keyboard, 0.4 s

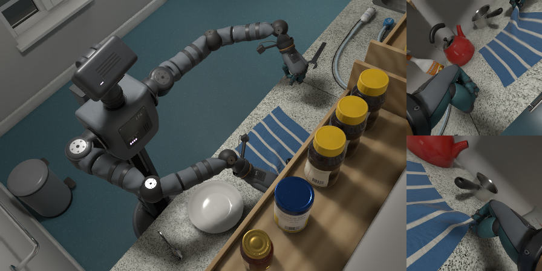R 76 1176 564, 18 98 -3, 91 -18 -38, 0, tips 17 45 123, 22 55 127, 5 50 124, -13 56 122, -29 58 110. L 199 1102 978, 0 100 0, -54 0 84, 0, tips 21 -44 80, 18 -46 124, 6 -44 74, -10 -40 66, -22 -38 60. Camera 2136, -11 82 56, 99 14 0

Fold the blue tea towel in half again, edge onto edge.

R> z32 thumb 0 -10 0 index -1 7 0 middle 0 4 -3 ring 1 3 -1 little 1 6 -1
